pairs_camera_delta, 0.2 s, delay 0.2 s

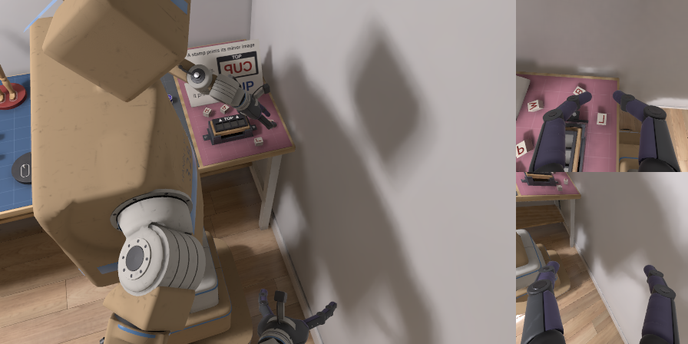R 81 269 827, 32 -20 93, 95 8 -31, 126, tips 0 -74 146, 0 74 147. L 39 -173 1284, 56 24 79, 40 76 -51, 32, tips 0 25 146, 0 -23 147. Base. Camera 1090, 6 -55 -83

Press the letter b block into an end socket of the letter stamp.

R: position x=+0 y=+0 z=+0 rotation rx=+0.0 ry=+0.1 rz=+0.0 | L: position x=+2 y=-4 z=+22 rotation rx=+1.3 ry=-10.5 rz=-14.0 grip=+2 thumb thumb_x=+0 thumb_y=+1 thumb_z=+0 index index_x=+0 index_y=-2 index_z=+0 | base forward=+0 left=+0 turn_left=+0.0
